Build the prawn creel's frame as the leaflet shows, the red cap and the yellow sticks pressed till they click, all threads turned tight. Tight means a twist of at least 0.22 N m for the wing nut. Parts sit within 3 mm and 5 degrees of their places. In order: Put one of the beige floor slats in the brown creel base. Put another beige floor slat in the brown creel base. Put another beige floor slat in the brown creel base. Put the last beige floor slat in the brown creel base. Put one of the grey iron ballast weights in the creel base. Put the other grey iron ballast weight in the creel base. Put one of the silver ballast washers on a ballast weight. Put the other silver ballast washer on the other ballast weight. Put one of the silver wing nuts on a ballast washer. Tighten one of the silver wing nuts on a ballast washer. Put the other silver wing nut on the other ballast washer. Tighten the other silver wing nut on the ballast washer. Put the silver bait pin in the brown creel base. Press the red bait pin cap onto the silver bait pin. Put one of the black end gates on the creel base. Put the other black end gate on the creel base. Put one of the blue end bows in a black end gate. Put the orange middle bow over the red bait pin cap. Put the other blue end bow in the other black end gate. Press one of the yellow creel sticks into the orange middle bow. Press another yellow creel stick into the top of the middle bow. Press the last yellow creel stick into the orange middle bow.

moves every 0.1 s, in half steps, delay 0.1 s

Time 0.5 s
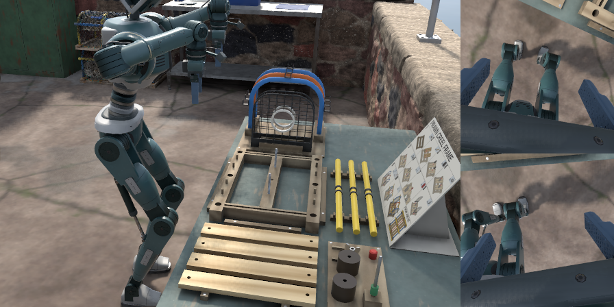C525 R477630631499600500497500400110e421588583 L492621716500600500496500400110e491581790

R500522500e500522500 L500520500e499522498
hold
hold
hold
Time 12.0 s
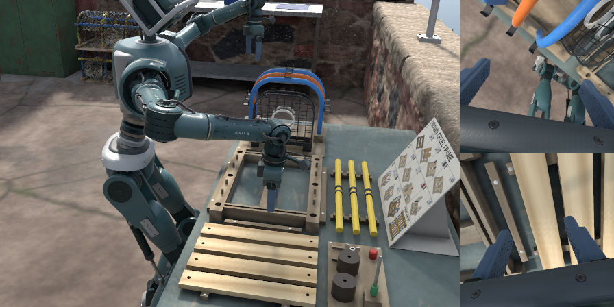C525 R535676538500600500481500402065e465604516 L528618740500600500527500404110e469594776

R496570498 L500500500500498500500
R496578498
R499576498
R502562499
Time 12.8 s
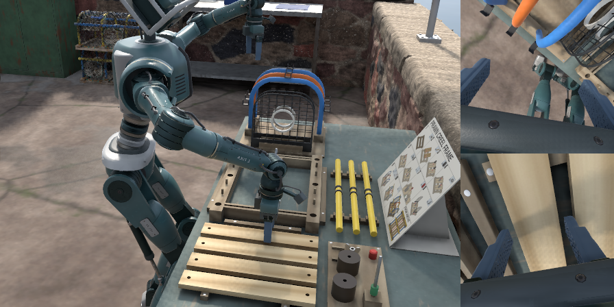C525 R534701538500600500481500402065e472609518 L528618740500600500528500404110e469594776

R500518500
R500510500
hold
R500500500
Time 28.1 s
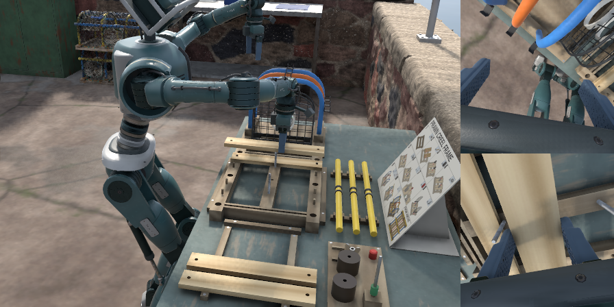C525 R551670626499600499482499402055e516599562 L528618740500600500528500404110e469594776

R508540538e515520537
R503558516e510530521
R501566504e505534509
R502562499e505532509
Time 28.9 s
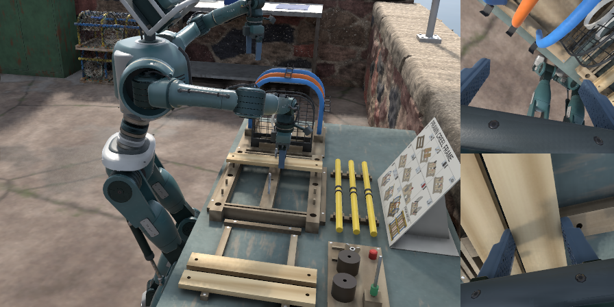C525 R552690631500600500482500402055e519609569 L528618740500600500528500404110e469594776

R499502498
hold
R500500500
hold
R502502506501498502500
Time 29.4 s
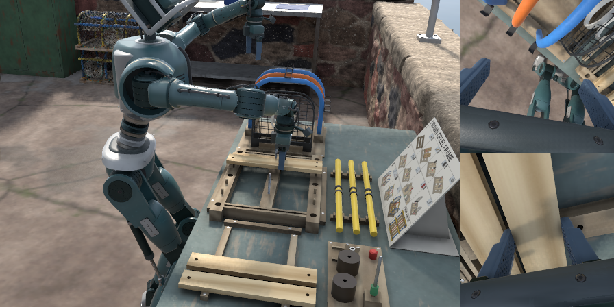C525 R552690631500600500481500402055e519609569 L528618740500600500528500404110e469594776

R505508509
R504514507500498500500
R501518504
R500518500
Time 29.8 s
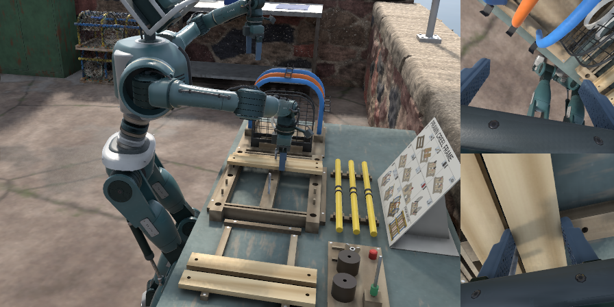C525 R553692633499600500483500402055e519611571 L528618740500600500528500404110e469594776

R500518500
R500516500
R500514500
hold
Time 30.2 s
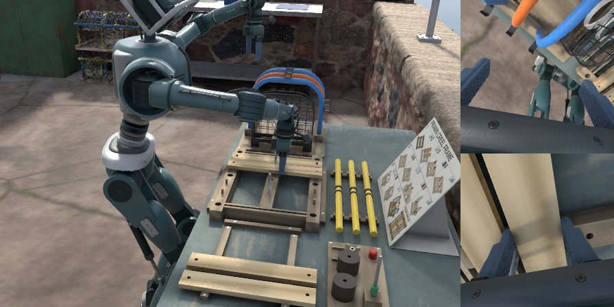C525 R553697633499600500483500402055e519613571 L528618740500600500528500404110e469594776

hold
R500500500
hold
R500500500500500500510
R500500500500500500506
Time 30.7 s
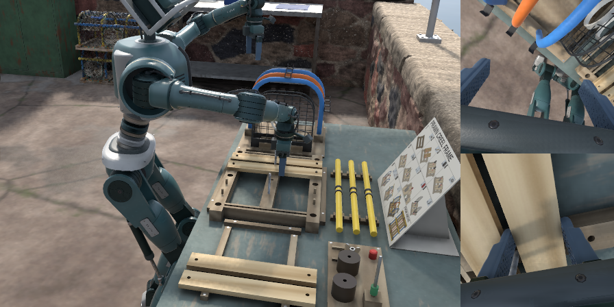C525 R553697633500600500482500402056e519614572 L528618740500600500528500404110e469594776

hold
hold
R500498500
R499488498
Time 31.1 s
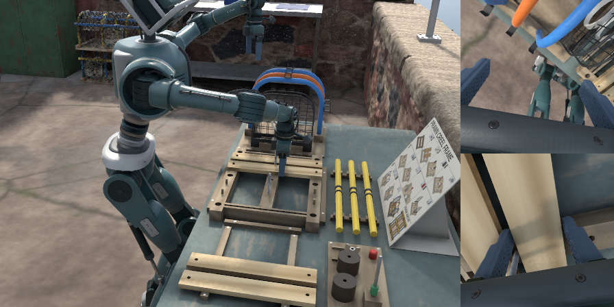C525 R553697633500600500483500402061e519614572 L528618740500600500528500404110e469594776

R499472498
R498452494
R496440483e495462475
R492450454e485464455
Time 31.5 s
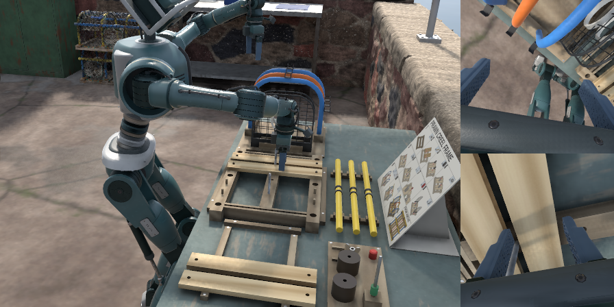C525 R552688631500600500482500402061e518608568 L528618740500600500528500404110e469594776

R486468425e476472434
R481484406
R481488398
R479492395
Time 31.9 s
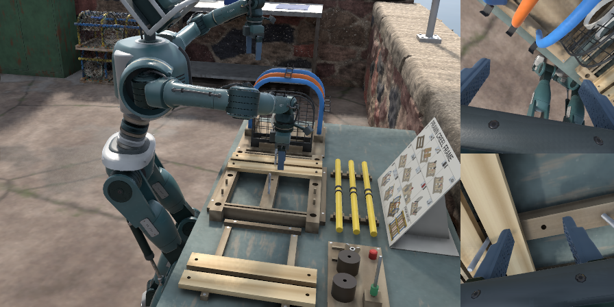C525 R549683612500600500482500402061e511604551 L528618740500600500528500404110e469594776

R480492393
R480492393e439494425
R480492393e436492431
R479490395e434498438
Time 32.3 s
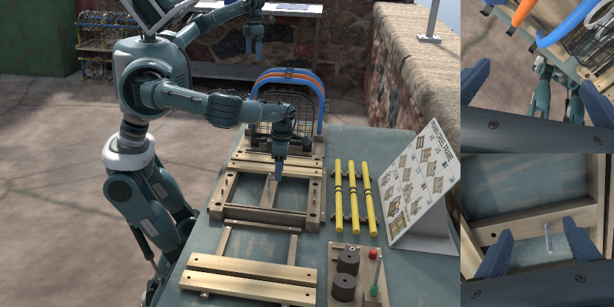C525 R544681589500600500483500402061e498603535 L528618740500600500528500404110e469594776

R479492395498500501503e430500442
R480492393e430502449
R480490393
R480490393
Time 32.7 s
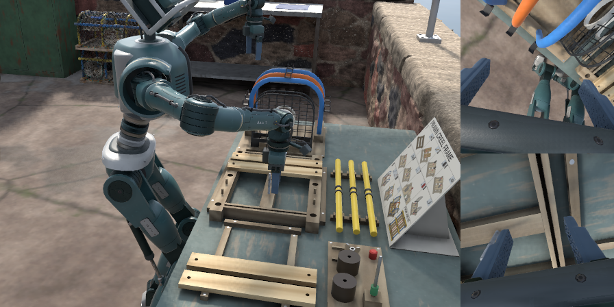C525 R540679567500600500483500402064e482603523 L528618740500600500528500404110e469593776

R480492393
R482492395
R479492395
R478490393
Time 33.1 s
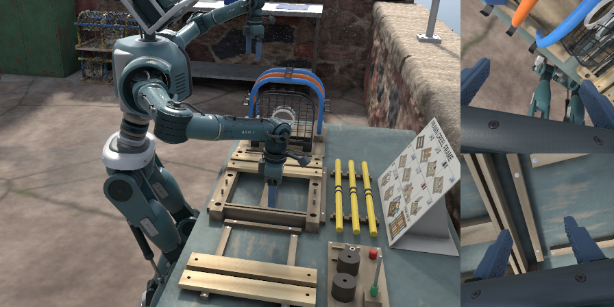C525 R536677544499600500483500402064e468606517 L528618740500600500528500404110e469594776

R480490393
R482492395
R482492395
R481492401500500500500
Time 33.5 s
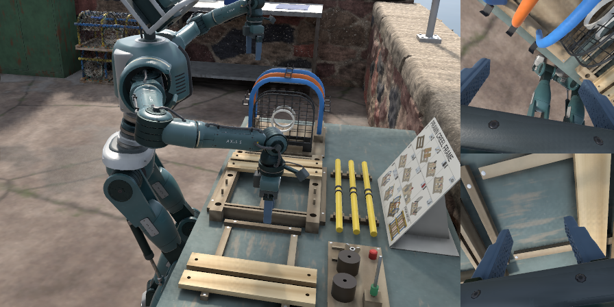C525 R531675521499600500483500402064e458607514 L528618740500600500528500404110e469594776

R481492409
R486494425
R489496441
R492496460
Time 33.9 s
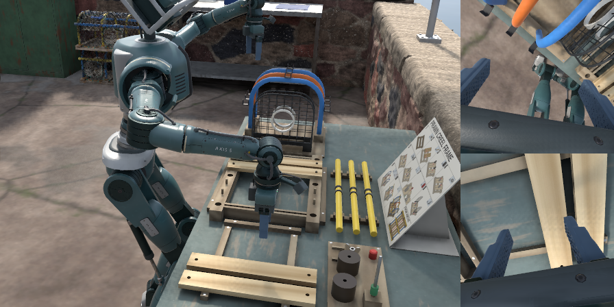C525 R528673504499600500483500402064e454608514 L528618740500600500528500404110e469594776

R495498475
hold
R500500497
hold
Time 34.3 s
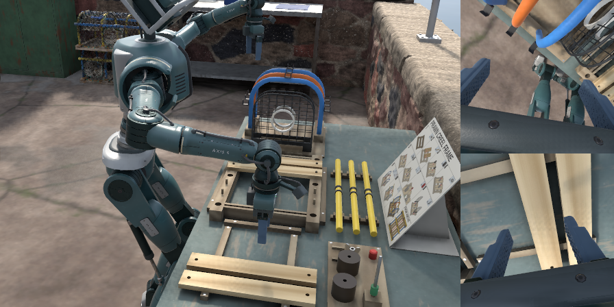C525 R527673501499600500483500402064e454608514 L528618740500600500528500404110e469594776

hold
R501510502500502500500
R501526502
R500550500
R502570499
R502578499
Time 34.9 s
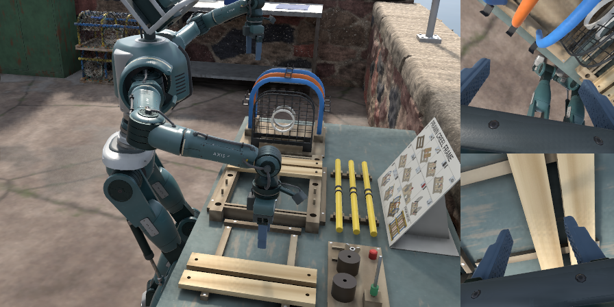C525 R527681501499600500482500402064e456608514 L528618740500600500528500404110e469594776

R503574500
R500562500
R500550500
R500540500
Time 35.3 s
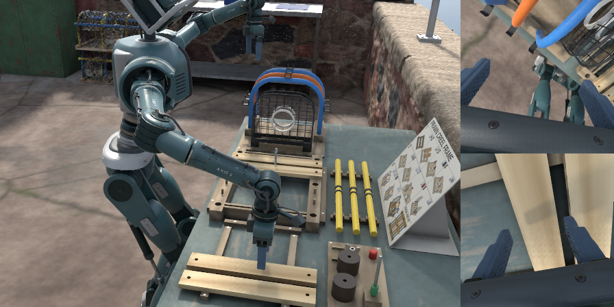C525 R527696501499600500482500402064e461610515 L528618740500600500528500404110e469594776

R500532500
R500526500
R500518500
R500510500
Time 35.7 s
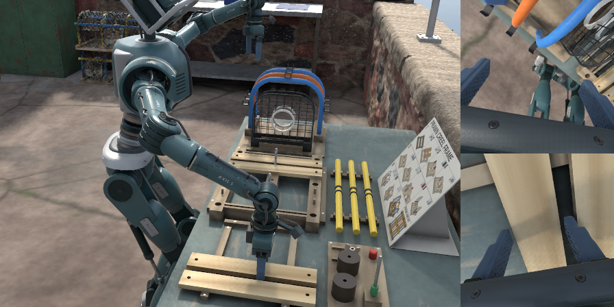C525 R527702501499600500482500402064e463612516 L528618740500600500528500404110e469594776

hold
hold
R500498500500502500460
R500498500500502500460
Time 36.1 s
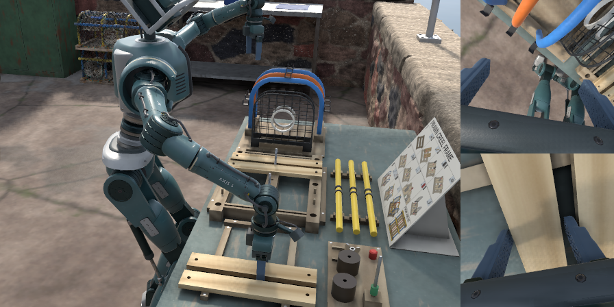C525 R527703501499600500482500402064e464612516 L528618740500600500528500404110e469594776

R500500500500500500460
R500500500500500500490
R500500500500500500490
R500500500500500500490
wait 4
R500488500
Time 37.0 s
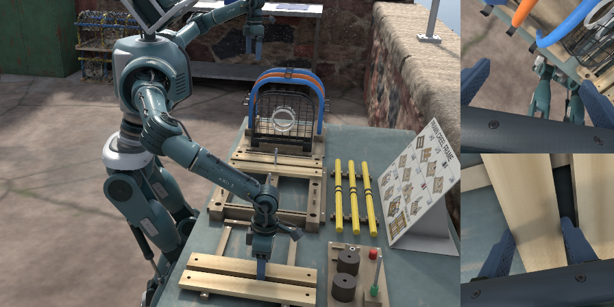C525 R527703501499600500481500402055e463612516 L528618740500600500528500404110e469594776

R500472500
R500446500
R500422503
R502406514
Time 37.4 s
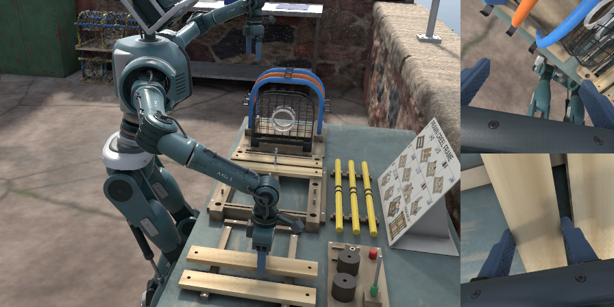C525 R528692501499600500481500402055e459610514 L528618740500600500528500404110e469594776

R503404529
R508420553
R514440575
R519464594
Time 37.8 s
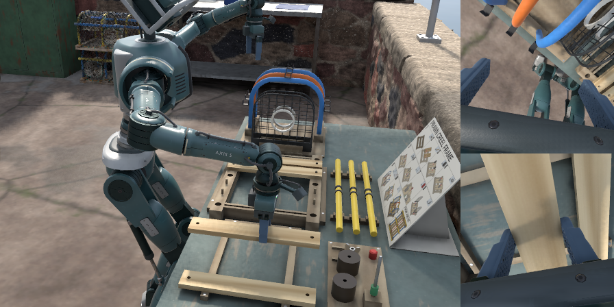C525 R529675512500600500481500402055e455608514 L528618740500600500528500404110e469594776

R519482602
R518492605e532490507 Le502500499
R519494602
R520492604
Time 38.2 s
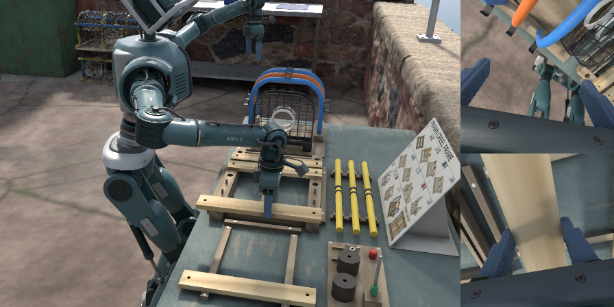C525 R534672534500600499481499402055e462606515 L528618740500600500528500404110e469594776

R518496605501498502500
R520494604
R520494604
R520494604e563488528
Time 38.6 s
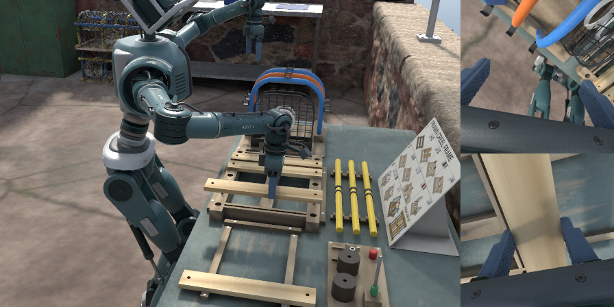C525 R538671556499600500481499402055e474606519 L528618740500600500528500404110e469594776

R518494605e568488534
R519492602e565488537
R519492602
R520494604
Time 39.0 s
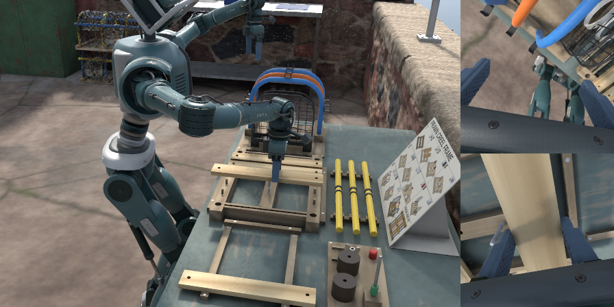C525 R542670578499600500481499402055e489603527 L528618740500600500528500404110e469594776

R519494602
R517496591
R515500576
R510520555e535502538
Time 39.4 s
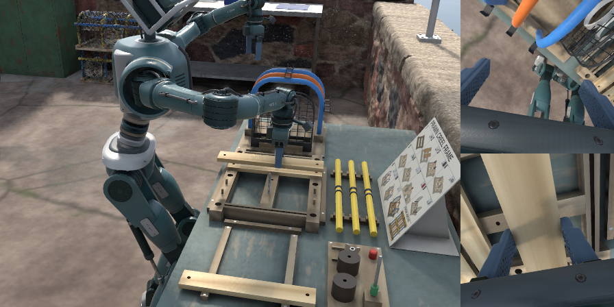C525 R546670598499600500481499402055e501603539 L528618740500600500528500404110e469594776

R506542535
R504558515
R503566503
R500562500
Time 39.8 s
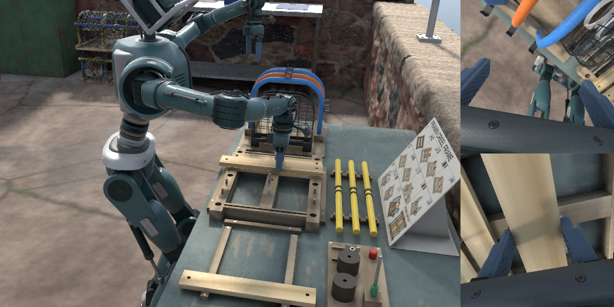C525 R547681603499600500482500402055e505607543 L528618740500600500528500404110e469594776

R500552500
R500536500
R500522500
R499510498
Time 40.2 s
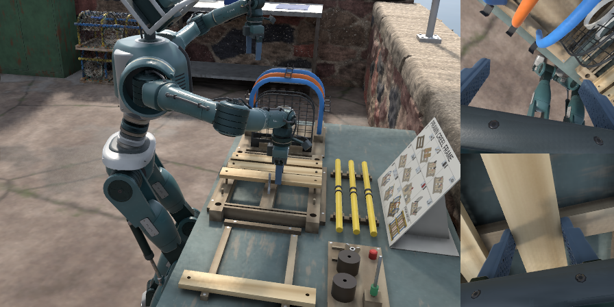C525 R547690603499600500482500402055e506612544 L528618740500600500528500404110e469594776

hold
hold
hold
R502502496
R502506490
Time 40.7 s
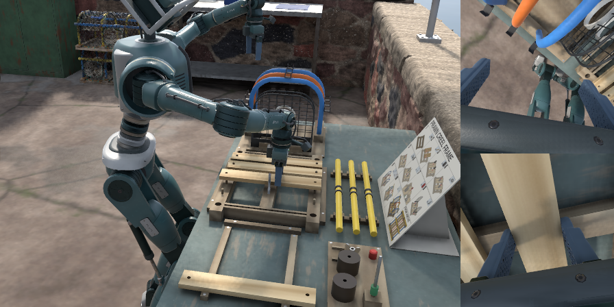C525 R547690602499600500482500402055e506612544 L528618740500600500528500404110e469594776

R501512492
R500516497e501498502
R500518500
R500518500
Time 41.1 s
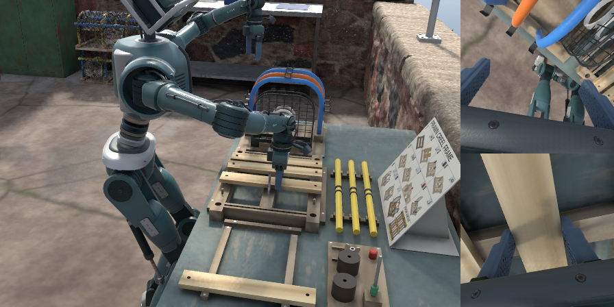C525 R547694601499600500481500402055e506612544 L528618740500600500528500404110e469594776

R500518500
R500514500
hold
R500502500
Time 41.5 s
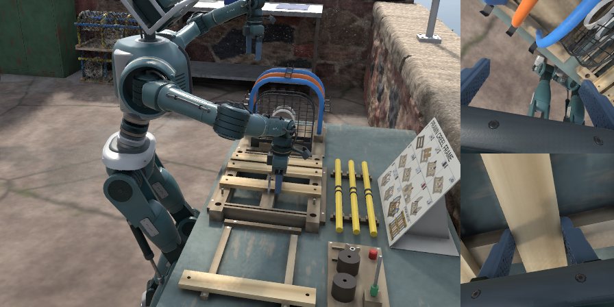C525 R547697601499600500481500402055e506614544 L528618740500600500528500404110e469594776

hold
hold
R500500500500500500510
R500500500500500500506
hold
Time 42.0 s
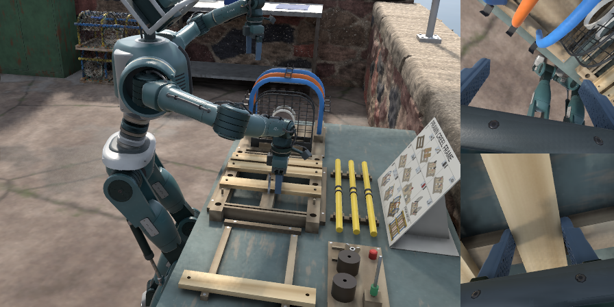C525 R547697601500600500481500402061e506614544 L528618740500600500528500404110e469594776

hold
R500498500
R500486500
R499472498
R498452494
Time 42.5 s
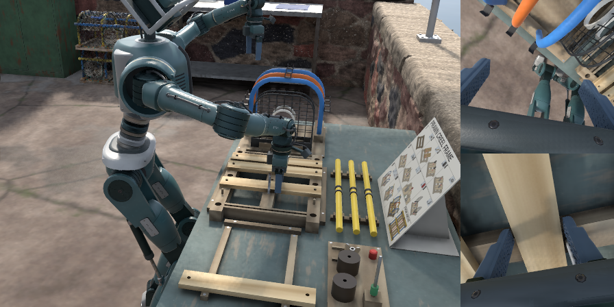C525 R547694601500600500482500402061e506613544 L528618740500600500528500404110e469594776

R494440484
R491450455
R486468428
R483482409e444488443
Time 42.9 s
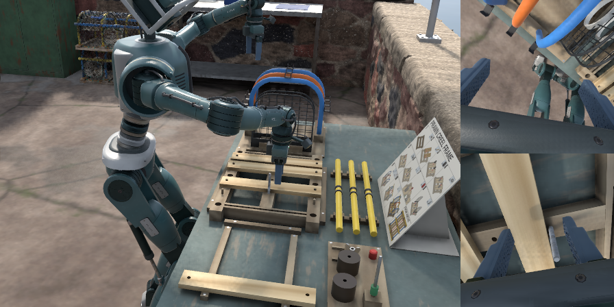C525 R545684592500600500481500402061e499608536 L528618740500600500528500404110e469594776

R480488399e434490441
R480490396e431494446
R480492393e430498452
R479492395e430500457
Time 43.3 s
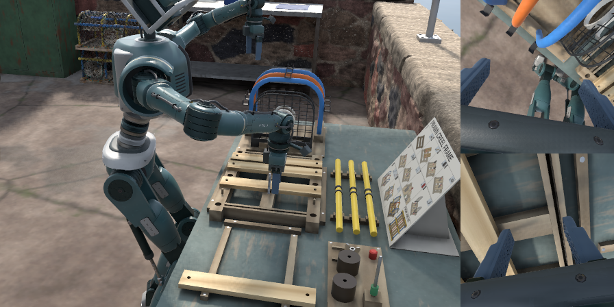C525 R541681570499600500481500402061e484607524 L528618740500600500528500404110e469593776

R479490395e429500463
R482490395e433500468
R482490395500500500503e438502474
R480490396e441502479
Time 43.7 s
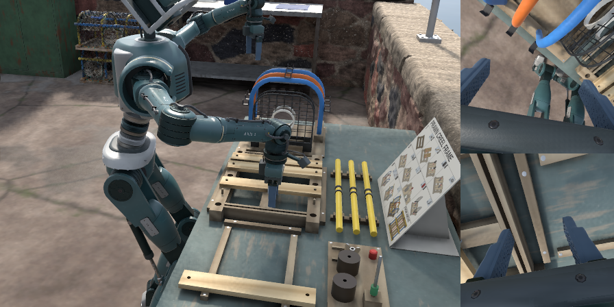C525 R536679547499600500482500402064e470607517 L528618740500600500528500404110e469593776

R480490396e446502483
R480490396e453502488
R480492393e461502491
R480492393
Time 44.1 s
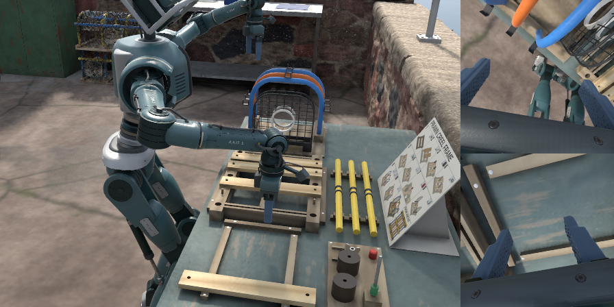C525 R532677525499600501482501402064e459608514 L528618740500600500528500404110e469594776

R480490396
R480490396
R480490396
R481492403
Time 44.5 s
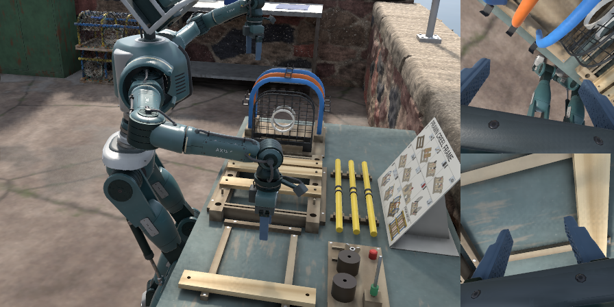C525 R528675502499600501481501402064e455608514 L528618740500600500528500404110e469594776

R483492412
R486494425
R489496441
R493496461
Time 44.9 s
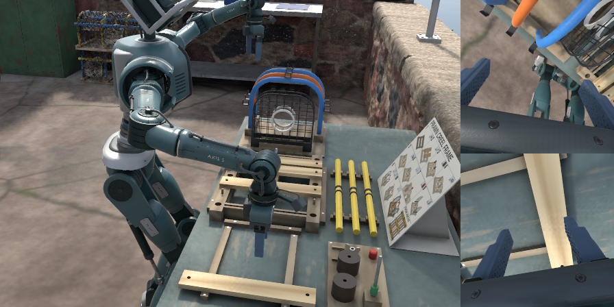C525 R524673486499600501482501402064e456608514 L528618740500600500528500404110e469594776

R496496477
R499498490
hold
hold
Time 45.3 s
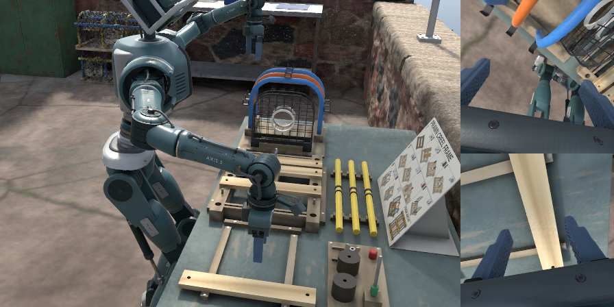C525 R524673483499600500482500402064e457608514 L528618740500600500528500404110e469594776

hold
R500512500
R500528500
R500550500
R499570498
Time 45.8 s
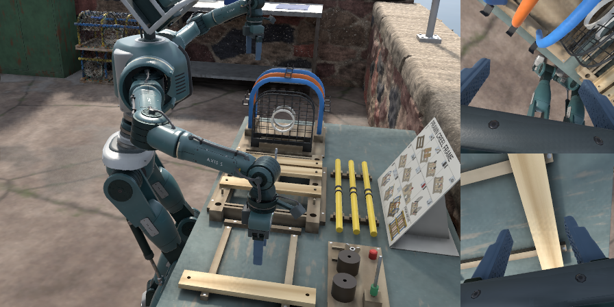C525 R524677483499600500482500402064e458609514 L528618740500600500528500404110e469594776

R500578497
R502576499e525508505
R500562500499500498500e524506503
R502548499
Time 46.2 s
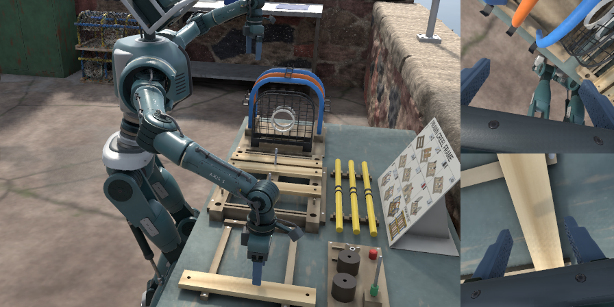C525 R524693482499600500482500402064e463611515 L528618740500600500528500404110e469594776

R501540502
R500534500
R500526500
R500518500
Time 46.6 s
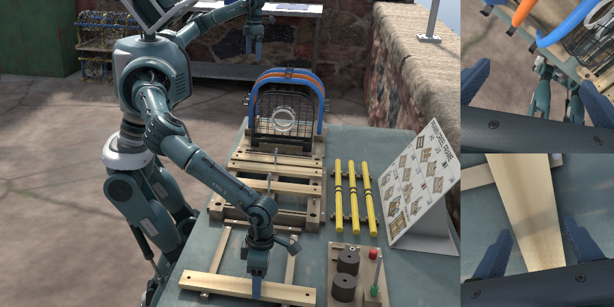C525 R524701482500600500482500402064e466613516 L528618740500600500528500404110e469594776

hold
R500502500
R500500500
R500500500500500500460
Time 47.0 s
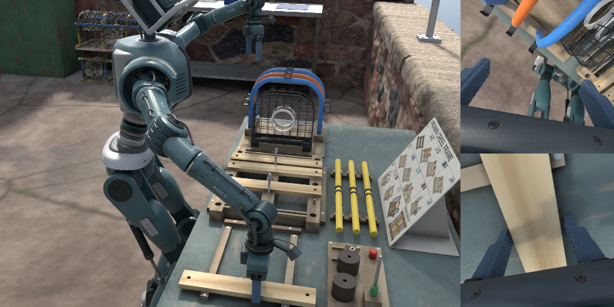C525 R524703482500600500482500402064e467613517 L528618740500600500528500404110e469594776

R500500500500500500460
R500500500500500500460
R500500500500500500460
R500500500500500500490
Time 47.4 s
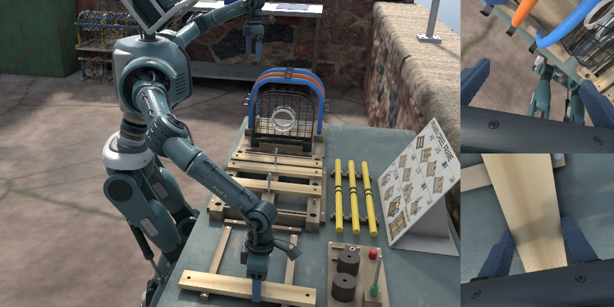C525 R524703482500600500482500402055e467613517 L528618740500600500528500404110e469594776

R500500500500500500490
R500500500500500500490
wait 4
R500488500
R500470500
R500444503
R499426508
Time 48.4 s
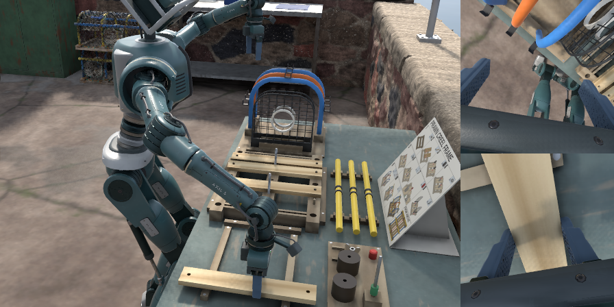C525 R524697482500600500482500402055e463611516 L528618740500600500528500404110e469594776

R505430527
R510448552
R515474579
R519492599
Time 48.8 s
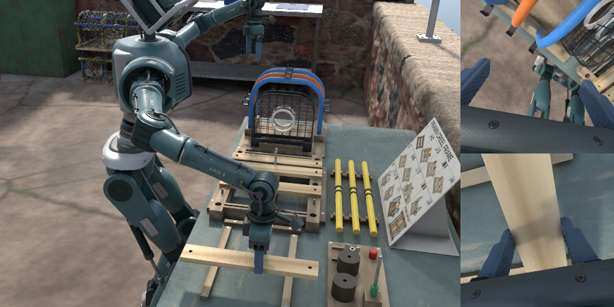C525 R526686493500600499481499402055e457609514 L528618740500600500528500404110e469594776

R520500607
R520500607
R519502609
R519502609
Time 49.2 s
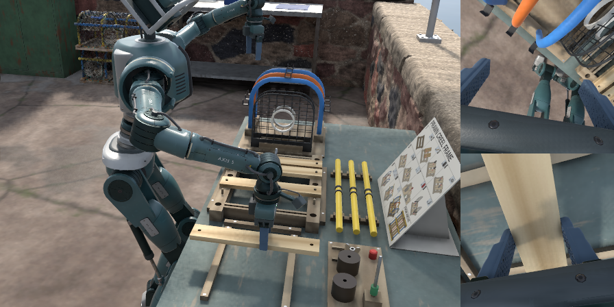C525 R530686516500600499481499402055e458609514 L528618740500600500528500404110e469594776

R521500608e536494506
R520500607e543492508
R521500608e547496512
R520502607e554500517
